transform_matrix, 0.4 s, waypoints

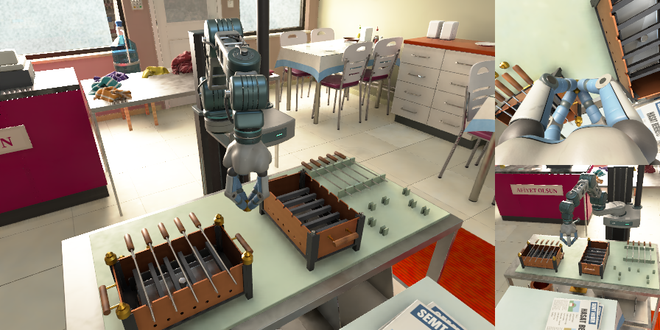R 589 -270 172, 0 -4 -100, 97 26 -1, 9, tips 0 -13 156, 12 0 156, 0 14 157, -16 0 157. Base. Camera 1155 -561 623, -78 40 -49, 48 88 -3
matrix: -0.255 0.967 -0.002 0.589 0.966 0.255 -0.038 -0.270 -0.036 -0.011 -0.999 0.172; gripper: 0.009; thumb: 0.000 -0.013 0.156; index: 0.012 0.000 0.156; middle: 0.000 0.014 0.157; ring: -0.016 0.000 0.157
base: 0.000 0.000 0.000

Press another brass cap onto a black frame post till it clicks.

matrix: -0.254 0.967 -0.003 0.685 0.967 0.254 -0.021 -0.197 -0.019 -0.008 -1.000 0.172; gripper: 0.000; thumb: 0.000 -0.001 0.149; index: -0.007 0.000 0.144; middle: -0.002 -0.008 0.143; ring: 0.007 0.000 0.143
